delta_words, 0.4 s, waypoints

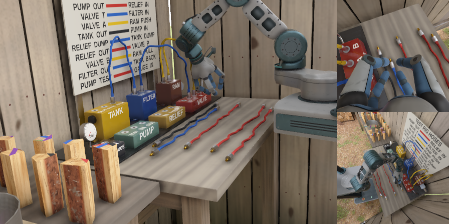R 175 342 1630, 42 84 34, -1 37 -93, 33, tips 0 -26 158, 26 0 158, 0 26 157, -27 0 158. Base. Camera 445, -2 26 97, 100 7 0

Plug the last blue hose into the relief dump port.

R right 2 down 24 tipaway 10 ccw 19 tipright 8 close 1t500500500i500500500m500500500r500500500 B500500500
